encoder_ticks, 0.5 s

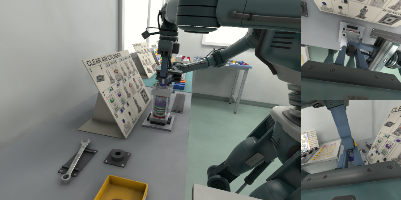R joints 37 50 -60 96 -23 43 -103, 448 -68 966, 12 99 0, 99 -12 0, 15. L joints 90 3 -87 80 89 -93 -106, 449 -65 998, 2 0 -100, -6 -100 0, 27. Torso joints 416. Base. Camera 376 608 1143, 16 -92 -37, -98 -20 7
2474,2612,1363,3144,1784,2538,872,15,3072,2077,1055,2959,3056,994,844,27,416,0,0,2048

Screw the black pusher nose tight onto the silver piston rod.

2474,2609,1363,3143,1783,2539,869,0,3072,2074,1051,2957,3055,992,160,42,418,0,0,2048
